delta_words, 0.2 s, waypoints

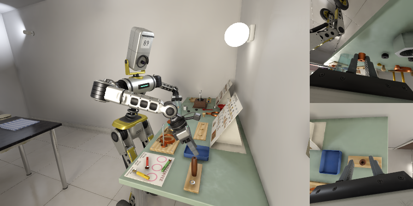R 155 369 586, 50 86 -6, -12 0 -99, 45. L 224 457 1536, 9 75 -66, 99 0 13, 21. Base. Camera 1314, -1 26 97, 100 5 0

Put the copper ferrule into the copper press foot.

R away 1 L left 6 up 46 near 20 cw 7 close 21 B500500500
